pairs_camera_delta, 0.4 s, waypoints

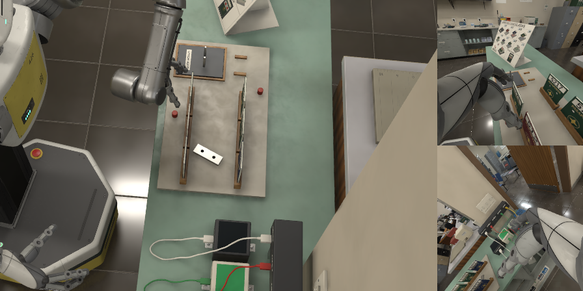R -334 233 1463, 66 -36 66, 55 83 -9, 104, tips 9 -10 133, 25 112 135, 7 113 135, -11 113 131. L -112 -172 1918, 51 42 76, -6 89 -45, 96, tips 9 5 134, 26 -107 135, 7 -107 136, -11 -43 71. Base. Camera 1799, 7 -46 -89

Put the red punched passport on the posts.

R: position x=+0 y=+0 z=+0 | L: position x=+3 y=+78 z=-15 rotation rx=-1.5 ry=+17.5 rz=-9.0 grip=+1 thumb thumb_x=+0 thumb_y=+0 thumb_z=+0 index index_x=+0 index_y=+0 index_z=+0 middle middle_x=+0 middle_y=+0 middle_z=+0 ring ring_x=+0 ring_y=+0 ring_z=+0 | base forward=+0 left=+0 turn_left=+0.0
